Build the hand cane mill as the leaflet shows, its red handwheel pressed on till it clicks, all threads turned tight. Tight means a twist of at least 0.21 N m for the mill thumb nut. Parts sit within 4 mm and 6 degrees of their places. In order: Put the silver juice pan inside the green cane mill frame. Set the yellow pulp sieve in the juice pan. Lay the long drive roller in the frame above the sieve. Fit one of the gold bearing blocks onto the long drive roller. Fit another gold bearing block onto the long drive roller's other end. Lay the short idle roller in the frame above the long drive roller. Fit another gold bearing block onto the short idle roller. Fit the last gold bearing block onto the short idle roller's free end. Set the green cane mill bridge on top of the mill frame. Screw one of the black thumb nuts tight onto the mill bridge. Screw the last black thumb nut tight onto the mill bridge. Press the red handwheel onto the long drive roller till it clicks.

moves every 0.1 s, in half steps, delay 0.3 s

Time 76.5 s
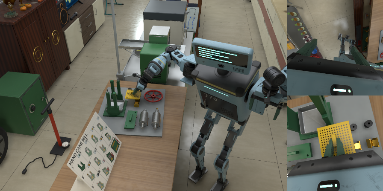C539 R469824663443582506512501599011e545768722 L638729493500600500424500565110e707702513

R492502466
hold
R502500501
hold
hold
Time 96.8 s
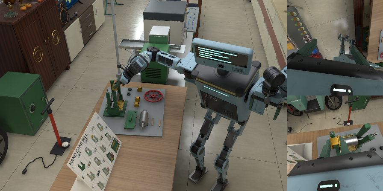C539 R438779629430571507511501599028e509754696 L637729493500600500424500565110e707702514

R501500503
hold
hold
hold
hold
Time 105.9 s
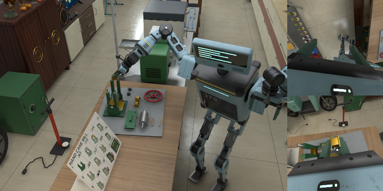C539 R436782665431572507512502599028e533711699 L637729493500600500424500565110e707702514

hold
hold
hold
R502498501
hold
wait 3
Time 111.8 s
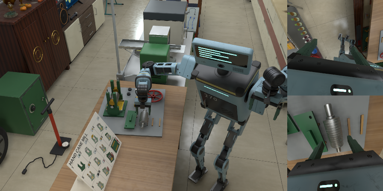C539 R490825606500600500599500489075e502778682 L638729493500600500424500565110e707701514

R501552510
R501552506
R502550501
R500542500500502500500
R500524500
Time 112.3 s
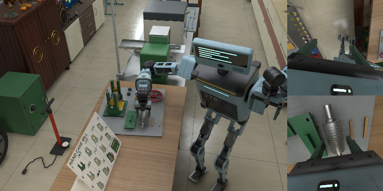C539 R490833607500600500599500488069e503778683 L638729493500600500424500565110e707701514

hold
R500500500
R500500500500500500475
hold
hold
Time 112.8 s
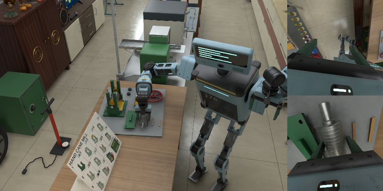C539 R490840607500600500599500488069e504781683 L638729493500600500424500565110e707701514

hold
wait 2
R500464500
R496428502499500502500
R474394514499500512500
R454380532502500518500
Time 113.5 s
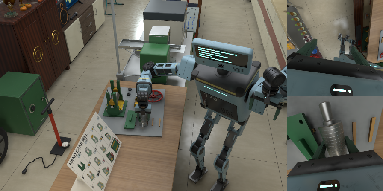C539 R490840608501600500599499488059e504781683 L637729493500600500424500565110e707701514

R434384548502500526500
R424396555502500530500
R422404559503500531500
R423404557503500531500
R425404558503500531500
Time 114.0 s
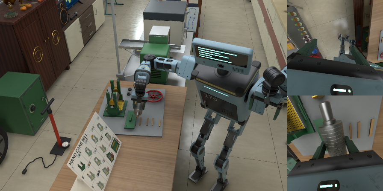C539 R479815615487599501598513488059e504767689 L637729493500600500424500565110e707701514

R424402560503500531500e542420528
R423406561502500533500e541440525
R420414562504500534500e539452524
R411430568504500537500
R411452565503500536500
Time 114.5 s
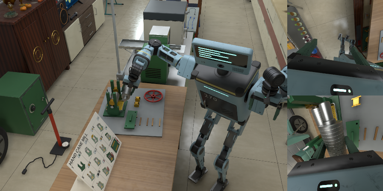C539 R458792631460591504591540489059e513741698 L637729493500600500424500565110e707702514

R422486549502500526500
R443516524501500513500
R469518506
R491502499
hold
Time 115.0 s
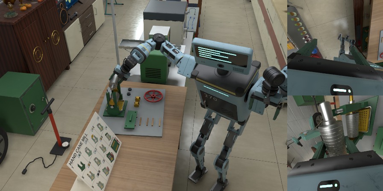C539 R435782647437578506577563490059e520733703 L637729494500600500424500565110e707701514

hold
R504492498501500503500
hold
hold
hold
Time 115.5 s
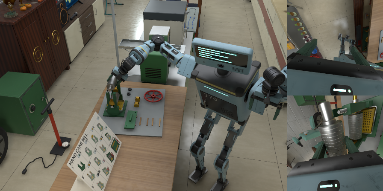C539 R433785647437577506576564490059e518735702 L637729493500600500424500565110e707701514

hold
R506490499
R506488499
R506488499
hold
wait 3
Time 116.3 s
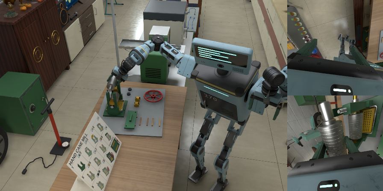C539 R433785647436577506576564490059e518735702 L637729493500600500424500565110e707701514

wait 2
R506502499502502501500
R507512497
R508518496502502501500
R507516497503504502500
R506516499
R506516499
R504520501
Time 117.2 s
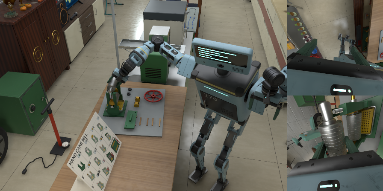C539 R433788646436577507576564490059e517735701 L637729493500600500424500565110e707701514

R504528498
R504538498
R506542499
R506534499
R504524498499500502500
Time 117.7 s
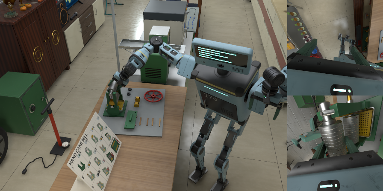C539 R433796646436576509576565490059e516738700 L637729493500600500424500565110e707701514

R504512498
R504502498
hold
hold
R504498498500500500513
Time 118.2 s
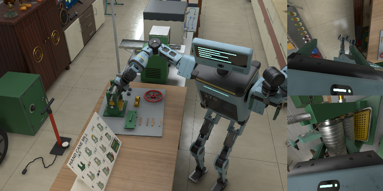C539 R433806646436577509576564489059e514740699 L637729493500600500424500565110e707701514

hold
R503500499
hold
R504500501
R523476498
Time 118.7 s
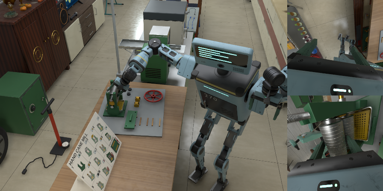C539 R434806646436576509576565489072e514741699 L638729493500600500424500565110e707701514

R548454496501498498500
R576454498506492499500
R592474503514480497475
R583514520527458492500e551446517
R566548534541438486500
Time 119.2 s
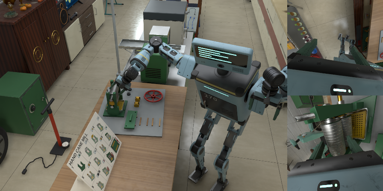C539 R438801646436577509576564490072e517736701 L637729493500600500424500565110e707701514

R556566542546430485500
R555568544548428486500
R558568543548428486500
R556566542548430486500
R555566544548428486500
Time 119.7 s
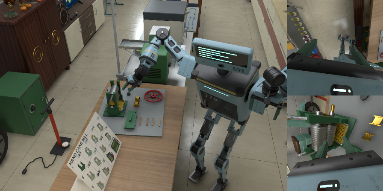C539 R458806652439579504574555539047e528722704 L638729493500600500424500565110e707701514

R552564544545430487500e489490483
R545554537539442488500e487500487
R534542528530456491500e484504487
R519524515516474494500e488502492
hold
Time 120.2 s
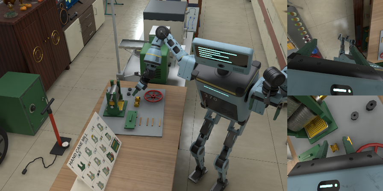C539 R473824663447585502532517593047e529715699 L637729493500600500424500565110e707701514

R502500501
hold
hold
hold
hold
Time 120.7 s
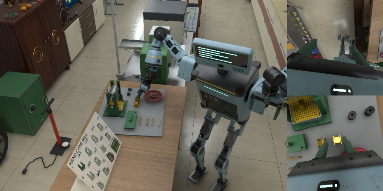C539 R478830667450587503511502599047e527715698 L637729493500600500424500565110e707701514

hold
R497502501
hold
R497502501
R498500499502500501500
R500500500
hold
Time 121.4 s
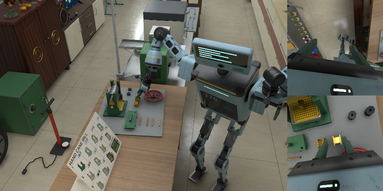C539 R478830667450587503511503599047e526715698 L638729493500600500424500565110e707701514

R499508502500500500492
R494526506502502501500
R493540507
R494542506502502501500
R499534502
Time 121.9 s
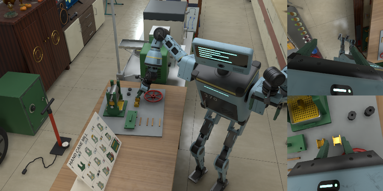C539 R477831668450586504512502599039e526716698 L638729493500600500424500565110e707701514

hold
hold
hold
R500500500500500500479
hold
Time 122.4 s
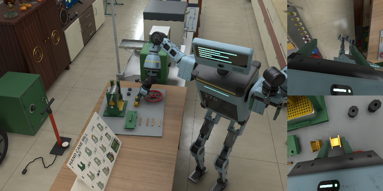C539 R476839668449586506513501599039e521725699 L637729493500600500424500565110e707701514

hold
hold
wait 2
R500468500
R500434500
R492406497
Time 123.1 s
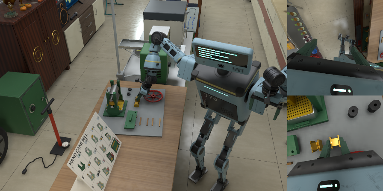C539 R476839668449586506513501599029e521725699 L638729493500600500424500565110e707701514

R486394496e550402454
R480390494
R478392493
R479414491e543432440
R483434493e547476502
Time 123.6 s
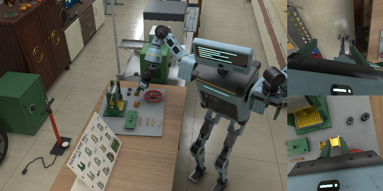C539 R475822668450586506513501599029e529707693 L638729493500600500424500565110e707701514

R485446497e548506547
R487448498e545514552
R483430496e548518554
R478406493e549526559
R464398493e528542562
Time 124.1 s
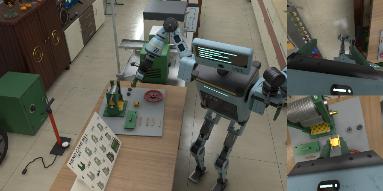C539 R470800666449586506513501599029e542693685 L637729493500600500424500565110e707702513

R447406493499498497500e493560560
R422438498e449574548
R401468501e422576527
R392498503e413560500
R397516503
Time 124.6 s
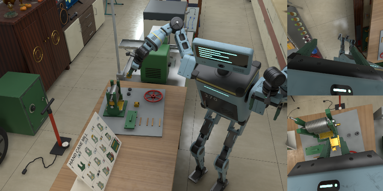C539 R462777665450587505512501599029e550703701 L638729493500600500424500565110e707702514

R431536502
R473552501
R496540502
R502516501
hold
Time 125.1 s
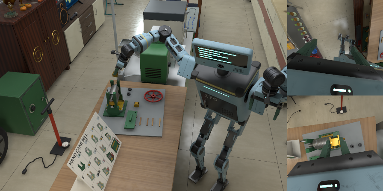C539 R437777665452587504512502599029e530718702 L637729493500600500424500565110e707702514

hold
hold
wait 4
R500510500
R498522499
R498526499
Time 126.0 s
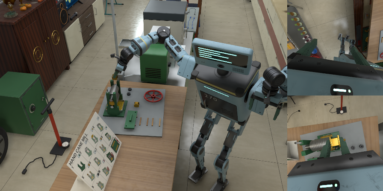C539 R437782665451587504512502599029e529719702 L637729493500600500424500565110e707702514

R498524499499500502500
R501528498
R501532498
R501532498
R503528499
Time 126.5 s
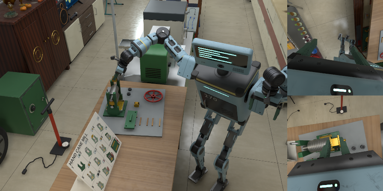C539 R436787665450587504512502599029e527721702 L637729493500600500424500565110e707702514

R502518501
R502510501
hold
R501500498
hold
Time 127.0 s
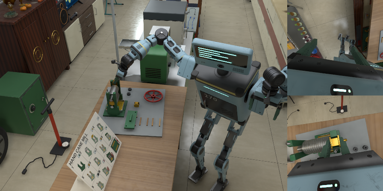C539 R436795665450586504512502599029e526723702 L637729493500600500424500565110e707702514

hold
R501500498498500499511
hold
hold
hold
hold
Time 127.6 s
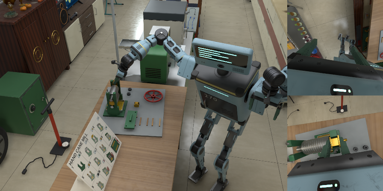C539 R436795665450587504512503599036e525723702 L637729493500600500424500565110e707702514

hold
R527476499
R555454496
R580458488
R592486482501500498507
R580538477
R564584473500500500500
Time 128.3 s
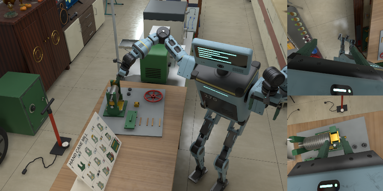C539 R442790664450587504512503599040e531719703 L637729493500600500424500565110e707702514

R554608469
R554608469
R556606470
R556604470e451566505
R547588473
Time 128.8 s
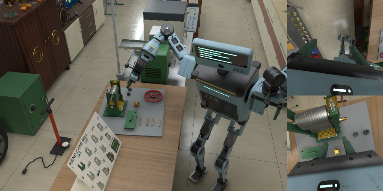C539 R462803658450587504512502599047e535715704 L637729493500600500424500565110e707702514

R535568480
R521538490
R507510497498500499500
hold
R499498502500500500500
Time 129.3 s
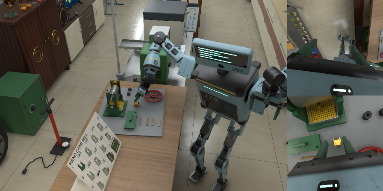C539 R475828651450587505512502599047e523730704 L637729493500600500424500565110e707702514

hold
hold
R498522503502500501492
R496542509502500504500
R497550508
